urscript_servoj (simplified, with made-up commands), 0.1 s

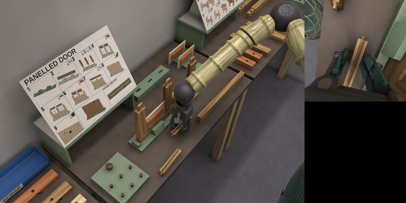R joints 118 33 48 111 -76 -59 -21, 686 -121 26, 1 0 -100, 100 -6 1, 46. Torso joints 562. Camera 285 661 1187, 38 -54 -75, -81 -58 0
servoj([2.0566, 0.5815, 0.8372, 1.9439, -1.3202, -1.0251, -0.3698])
rq_move(149)
set_torso([0.562])

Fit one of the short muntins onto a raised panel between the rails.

servoj([2.0561, 0.5821, 0.8370, 1.9433, -1.3201, -1.0248, -0.3709])
rq_move(240)
